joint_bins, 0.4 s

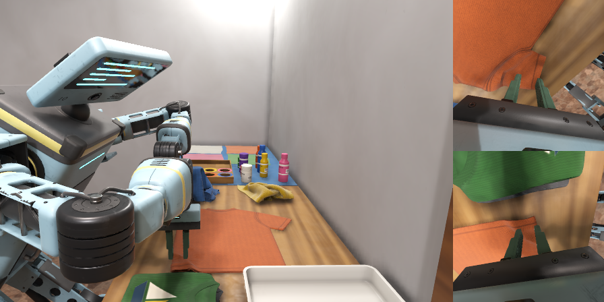R joints 122 39 -90 122 -92 90 -10, 428 -136 41, 1 0 -100, -100 -5 -1, 25. L joints 139 33 -110 132 92 -73 30, 366 112 32, 0 0 -100, -92 -40 0, 31. Torso joints 306. Base. Camera 518 -820 455, 3 98 -22, 100 -3 2

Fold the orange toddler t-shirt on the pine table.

125 126 126 128 124 126 140 58 127 128 127 128 126 128 126 71 128 128 128 128
